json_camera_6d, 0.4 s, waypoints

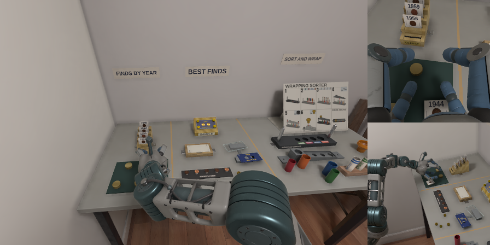R -131 158 699, -17 1 99, 78 61 13, 69, tips 0 -44 158, 44 0 157, 0 44 158, -44 0 158. Base. Camera 1398, 0 -84 -55
{"arm": {"position": [-0.131, 0.158, 0.699], "rotation": [0.597, -0.794, 0.113, 0.784, 0.607, 0.129], "gripper": 0.069, "thumb": [0.000, -0.044, 0.158], "index": [0.044, 0.000, 0.157], "middle": [0.000, 0.044, 0.158], "ring": [-0.044, 0.000, 0.158]}, "base": [0.000, 0.000, 0.000]}

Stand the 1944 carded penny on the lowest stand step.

{"arm": {"position": [-0.108, 0.186, 0.679], "rotation": [0.571, -0.781, 0.254, 0.802, 0.597, 0.033], "gripper": 0.069, "thumb": [0.000, -0.044, 0.158], "index": [0.044, 0.000, 0.157], "middle": [0.000, 0.044, 0.157], "ring": [-0.044, 0.000, 0.157]}, "base": [0.000, 0.000, 0.000]}
